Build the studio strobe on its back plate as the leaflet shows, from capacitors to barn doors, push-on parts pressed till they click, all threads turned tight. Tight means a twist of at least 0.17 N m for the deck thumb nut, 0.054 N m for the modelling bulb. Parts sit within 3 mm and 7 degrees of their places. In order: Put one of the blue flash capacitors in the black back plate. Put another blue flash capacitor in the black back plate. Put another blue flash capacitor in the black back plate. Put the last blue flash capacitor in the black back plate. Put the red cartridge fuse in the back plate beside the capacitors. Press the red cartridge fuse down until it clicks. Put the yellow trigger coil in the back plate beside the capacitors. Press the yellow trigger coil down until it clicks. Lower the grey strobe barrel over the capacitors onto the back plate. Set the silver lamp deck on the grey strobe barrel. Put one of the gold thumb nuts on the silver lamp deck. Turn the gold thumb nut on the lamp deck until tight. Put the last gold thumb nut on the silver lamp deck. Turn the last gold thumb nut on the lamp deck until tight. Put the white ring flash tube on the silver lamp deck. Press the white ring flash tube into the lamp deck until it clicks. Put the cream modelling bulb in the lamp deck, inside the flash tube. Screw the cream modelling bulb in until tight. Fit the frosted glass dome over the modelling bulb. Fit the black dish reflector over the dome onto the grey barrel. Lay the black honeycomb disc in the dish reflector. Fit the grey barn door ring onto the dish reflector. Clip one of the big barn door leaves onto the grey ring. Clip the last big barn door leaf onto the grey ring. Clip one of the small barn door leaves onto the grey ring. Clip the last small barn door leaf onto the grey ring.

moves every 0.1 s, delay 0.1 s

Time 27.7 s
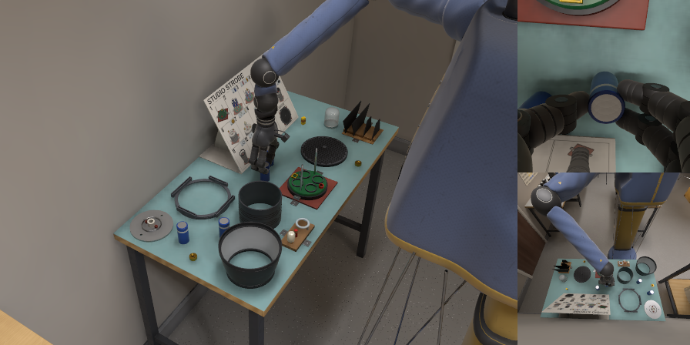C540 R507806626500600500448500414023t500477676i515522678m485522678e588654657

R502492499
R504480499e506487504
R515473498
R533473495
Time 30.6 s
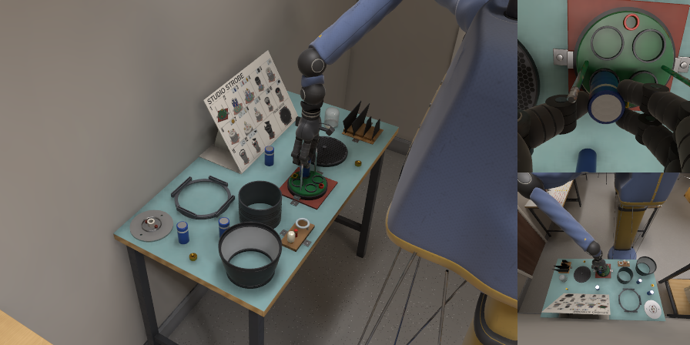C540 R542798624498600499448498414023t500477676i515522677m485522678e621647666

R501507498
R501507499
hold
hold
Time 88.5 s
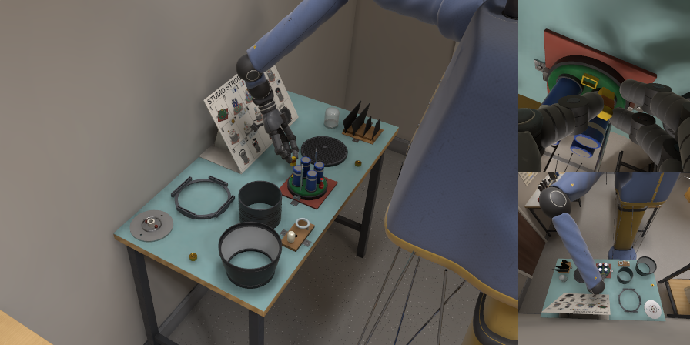C540 R527802630543583465526526593010t500488674i515525678m485516679e571650650

R499499481500481498500
R505501486500489499500
R505501492500495499500
hold
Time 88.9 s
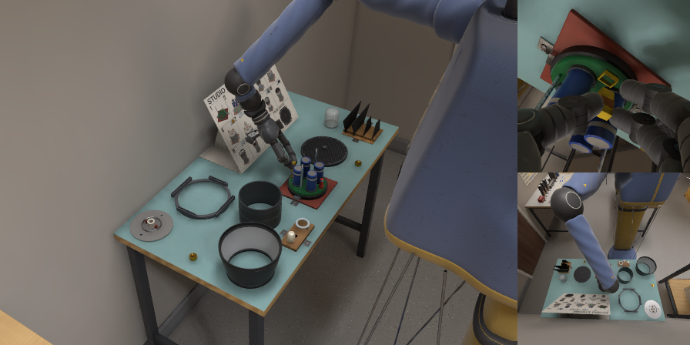C540 R528802623552582476502527596010t500488674i515525678m485516679e558647641

hold
R500498498
hold
hold
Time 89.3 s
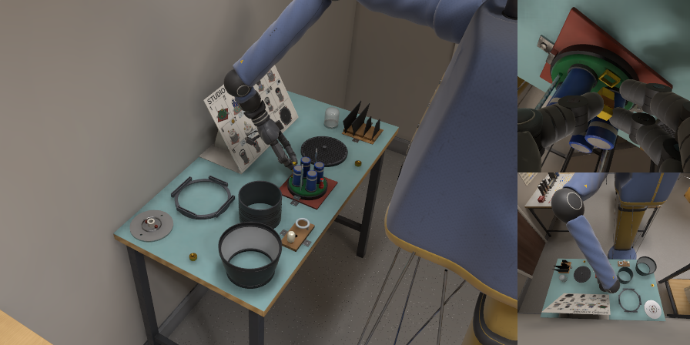C540 R528803623553582476502527596010t500488674i515525678m485516679e556647641

R501505497500499499500
R501511495500499498500
R501508495501499498500
hold
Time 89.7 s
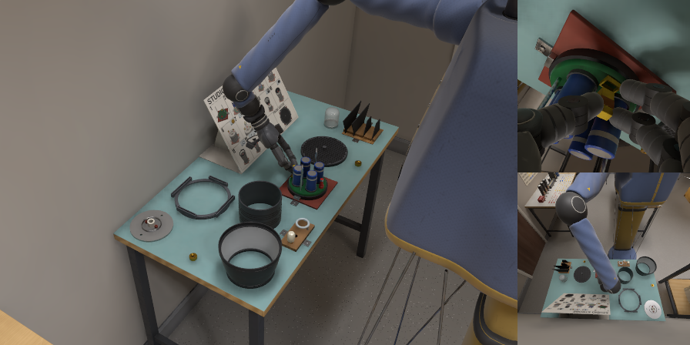C540 R528806622555580477502527596010t500488674i515525678m485516679e554650639

R500498499
hold
hold
R501500499
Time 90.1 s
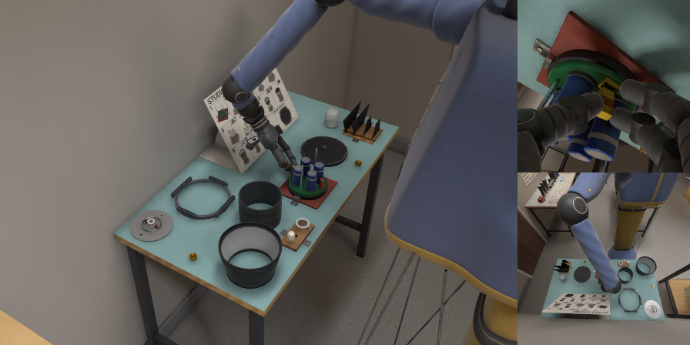C540 R528806622555581478501526597010t500488674i515525678m485516679e554651638

R500501498
R500501498
R500501499
R501500500
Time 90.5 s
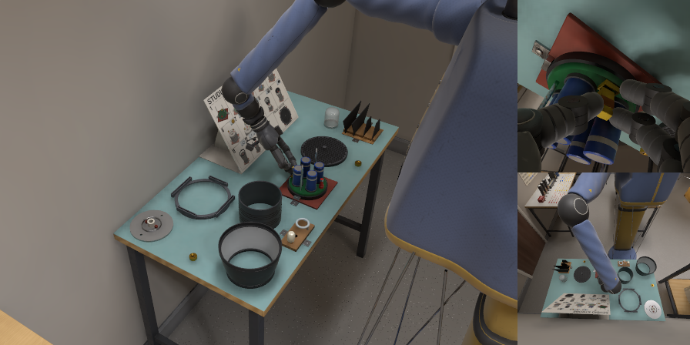C540 R528807622555581478501526597010t500488674i515525678m485516679e553651638

R500499501
R500498502
R500499501
R500500501
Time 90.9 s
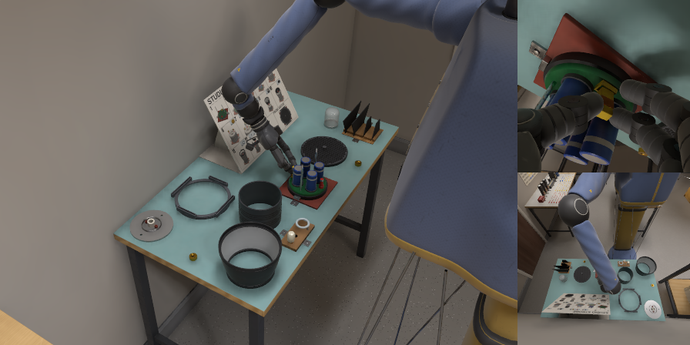C540 R528807623555581478501526597010t500488674i515525678m485516679e553652637

R500500500
R501500497504500500500
R501500495508499500500
R501500494512499500500
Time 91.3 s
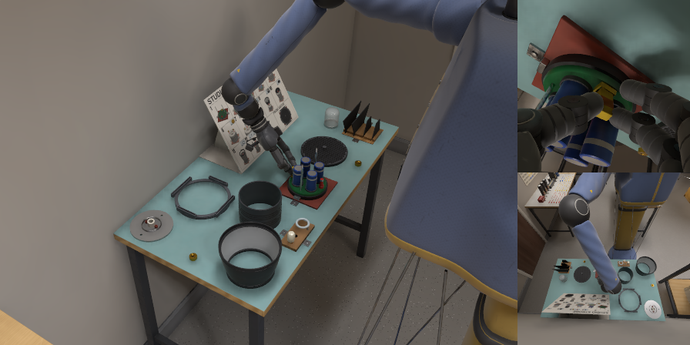C540 R527808622555581481501522597010t500488674i515525678m485516679e553652637

R501499493513499500500
R500498495508499500500
hold
hold
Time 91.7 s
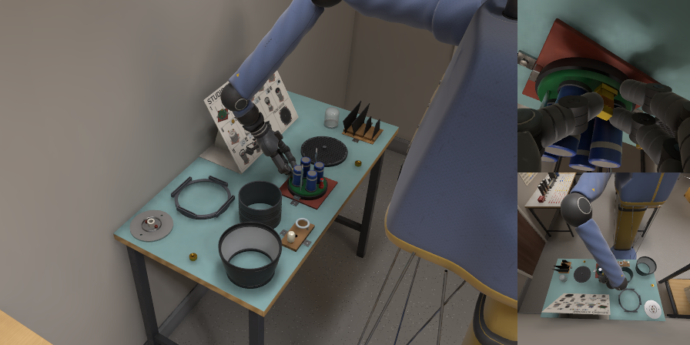C540 R528808621555583493500509600010t500488674i515525678m485517679e550650635

hold
Rt500501500i500502500m500509500
Rt500501500
Rt500501500m500507499
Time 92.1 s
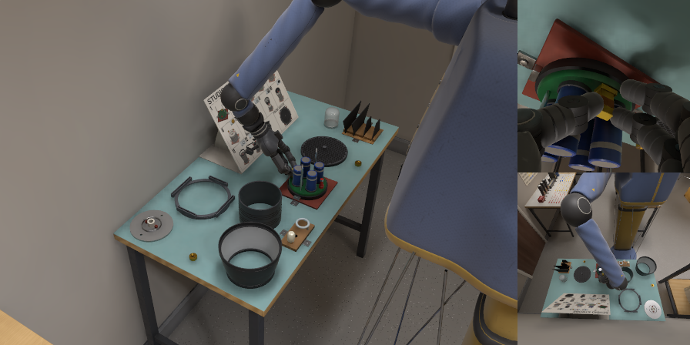C540 R528808621555583493500509600012t500488675i515525678m485520679e550650635

Rt500499500m500508499
Rt500499500m500510500
Rm500512501
Rm500512501
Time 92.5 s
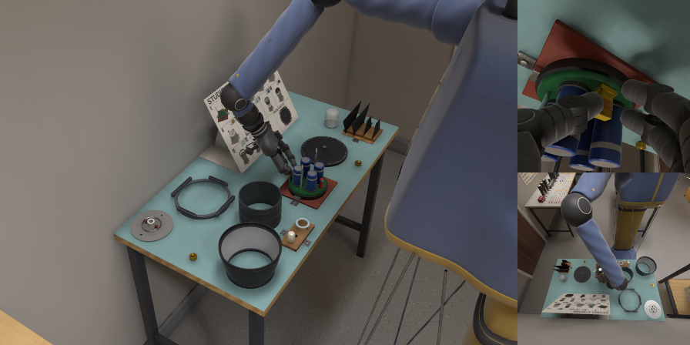C540 R527808621555583493500509600018t500488675i515527678m485530678e550650635

Rm500512500
Rm500511499
hold
hold
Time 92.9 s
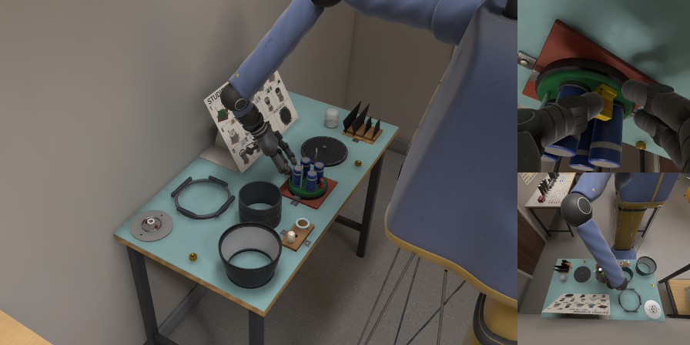C540 R527808621555583493500509600025t500488675i515527678m485544678e550650635

hold
R495497502
R490496505
R493497503
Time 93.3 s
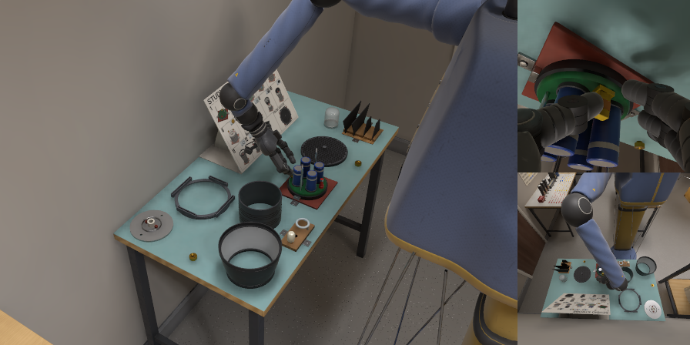C540 R526808622555583493500509600026t500488675i515527678m485546678e550650635

R498498500
hold
hold
R500495496502506506500t500481502i500503500m500484500
R498492493503513512500t500472502i500512500m500492500
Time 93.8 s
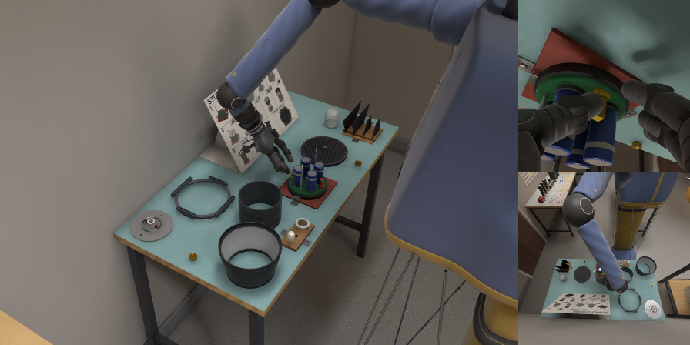C540 R525807623555583493500509600026t500488675i515527678m485546678e549650634

R499489491504517516500t500468502i500519500m500501500
R499488489505518518500m500508500
R499489488506518518500t500489500e562503534
R499491488507517516500e560511528
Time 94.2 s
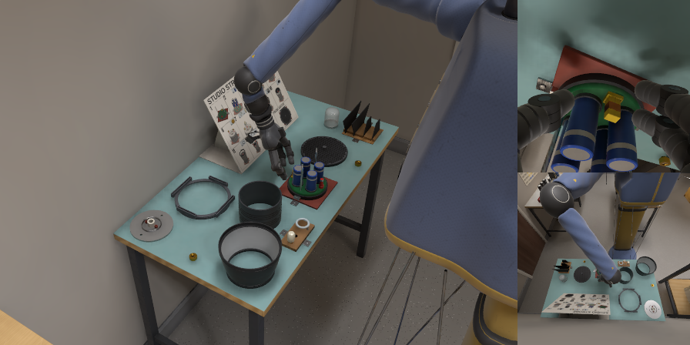C540 R523804619533594488521505598063t500457677i515542679m485542678e569644649

R500493488508516515500e553516521
R500494488508515514500e547516516
R502496489507513511500e533512510
R502499490506510509500
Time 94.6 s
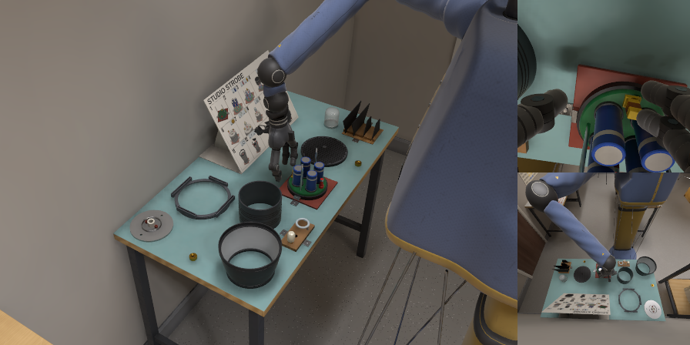C540 R522801615509599495544501590070t500453677i515546678m485545678e592649659

R500503493504506506500
R502507497
R502507499
R501506499
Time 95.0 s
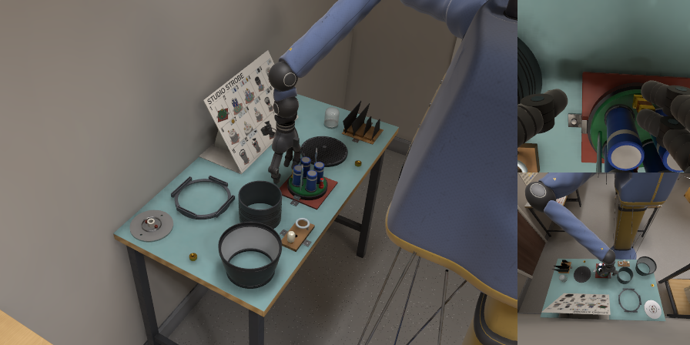C540 R522803613500600500552500585070t500453677i515546678m485544678e596652660

Rm500502501
Rm500504502
R501504499m500505502
Rm500506503
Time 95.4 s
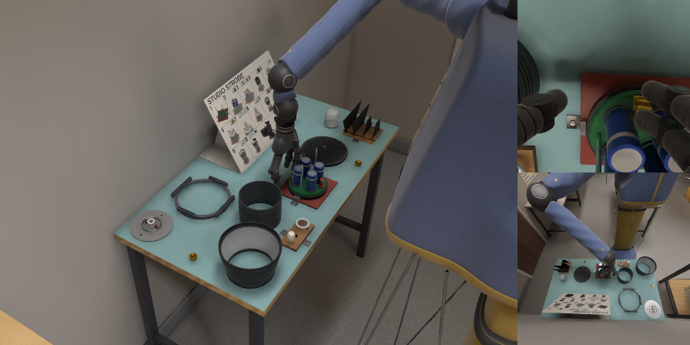C540 R522803613501600501552499585068t500453677i515546678m485542677e595653660

Rm500507503
R501505499
R501506499m500508503
R502507499m500509503
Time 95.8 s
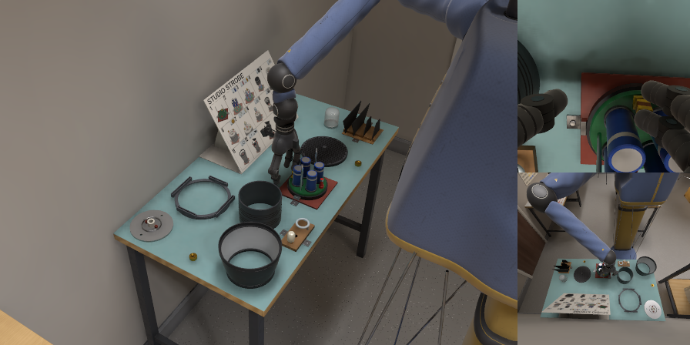C540 R522803612501600501552498585069t500453677i515546678m485542677e595653659

hold
Rm500510503
Rm500510503
Rm500511503
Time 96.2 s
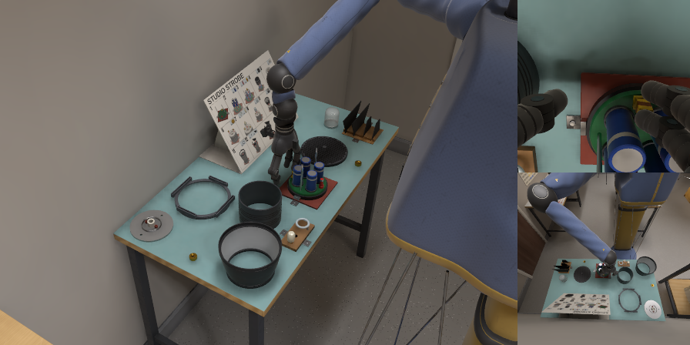C540 R522803612502600502552498585069t500453677i515546678m485543677e594653659

hold
R501508499m500510503
R501509499
hold
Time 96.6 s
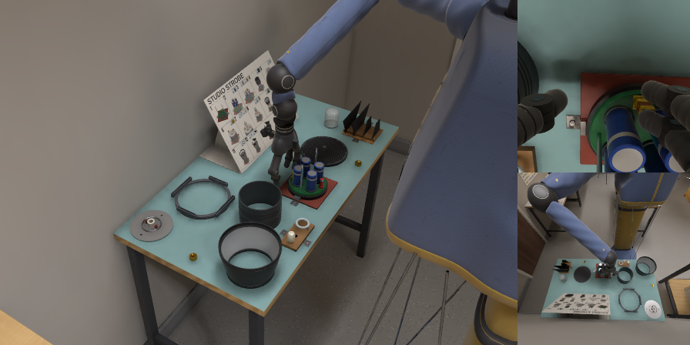C540 R522803612502600502553497585070t500453677i515546678m485546677e594653659

hold
R502501500t500493500i500507500m500516503
R502493500t500485500i500515500m500527502
R501489501t500477500i500523500m500537498
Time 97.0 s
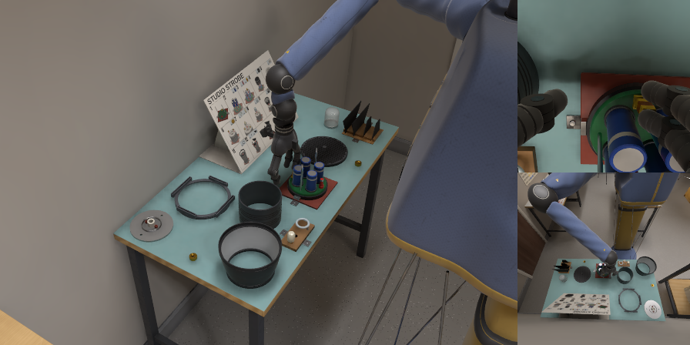C540 R522803612502600502553497585071t500453677i515546678m485546678e594653659

R499484500t500474500i500526500m500534495
R500476498t500472499i500528499m500524496
R500469497500502500500t500476499i500520500m500511499
R499466498500513500500i500513499m500502501e508484504
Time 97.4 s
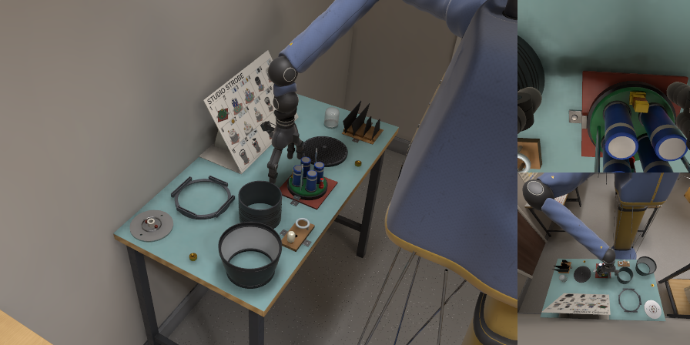C540 R522797613500600500552500585137t500423677i515575679m485590676e598649661

R500468499500525500500t500494500i500507500m500498502e510487504
R500472499499533500500t500499500e512491504
R500476499499536500500i500502500m500498501
R499478497500537499500
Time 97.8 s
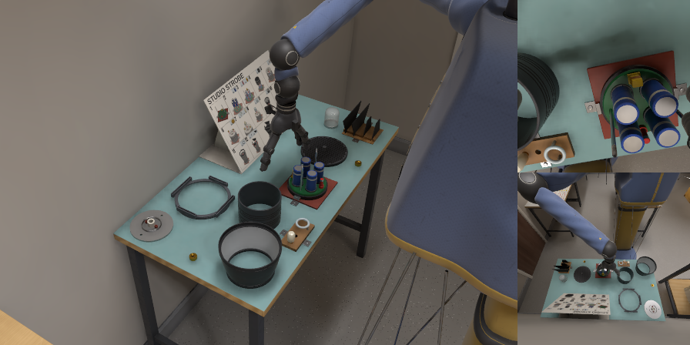C540 R522783613499600500578501563152t500409677i515590678m485592678e603643663

R498481495500537499500
R496489491500537499500
R494496487500537499500e491507497
R491503482501536500500e486509496
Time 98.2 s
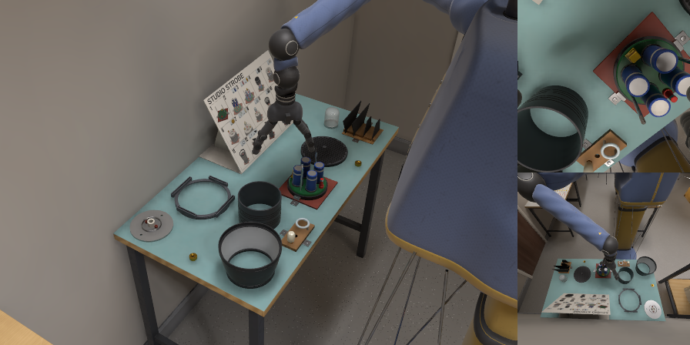C540 R521776611500600499599500510152t500408676i515590678m485591678e604643663

R489506480501536500500e485514495
R489508479500537500500e484515494
R490508480500537500500
R490508479500537500500
